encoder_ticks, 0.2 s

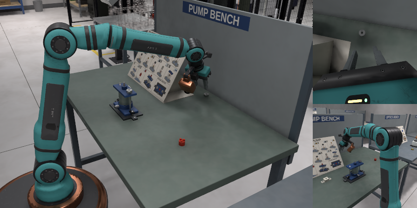R joints 20 8 95 19 58 134, 785 -201 96, 41 14 -90, 32 -95 0, 46. Camera -152 -1163 694, 51 72 -47, 82 -57 0
2277,2139,3132,2262,2703,3570,46

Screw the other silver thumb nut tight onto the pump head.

2251,2183,3102,2258,2678,3591,46
